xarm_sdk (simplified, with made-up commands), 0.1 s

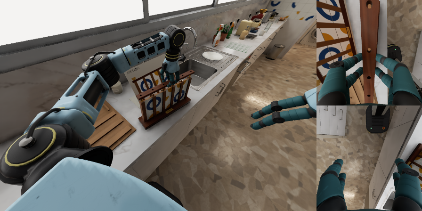R 380 -159 1306, 0 0 -100, 0 100 0, 112, tips 19 -66 131, 19 66 131, -19 66 131, -19 -66 131. L 565 245 1174, 1 3 -100, -38 -92 -3, 21, tips 18 18 130, 19 -19 130, -19 -19 130, -19 18 130. Base. Head 32 49. Camera 121 41 1534, 56 35 -75, 52 -85 0
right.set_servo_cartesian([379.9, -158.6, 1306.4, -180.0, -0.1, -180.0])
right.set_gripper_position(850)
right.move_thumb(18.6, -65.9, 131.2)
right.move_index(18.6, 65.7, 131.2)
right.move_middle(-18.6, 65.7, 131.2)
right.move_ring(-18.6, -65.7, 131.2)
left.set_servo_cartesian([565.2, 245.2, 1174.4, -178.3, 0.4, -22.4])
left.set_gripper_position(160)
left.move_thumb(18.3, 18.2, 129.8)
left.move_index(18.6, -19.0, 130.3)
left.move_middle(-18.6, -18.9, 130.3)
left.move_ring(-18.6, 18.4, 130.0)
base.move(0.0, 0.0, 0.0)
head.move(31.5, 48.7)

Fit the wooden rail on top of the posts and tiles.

right.set_servo_cartesian([379.8, -158.4, 1306.5, -180.0, -0.1, -180.0])
left.set_servo_cartesian([565.3, 245.7, 1169.2, -178.3, 0.4, -22.4])
left.set_gripper_position(46)
left.move_thumb(18.3, -5.8, 118.7)
left.move_index(18.6, 19.9, 105.4)
left.move_middle(-18.6, 20.1, 105.3)
left.move_ring(-18.6, -18.2, 107.3)
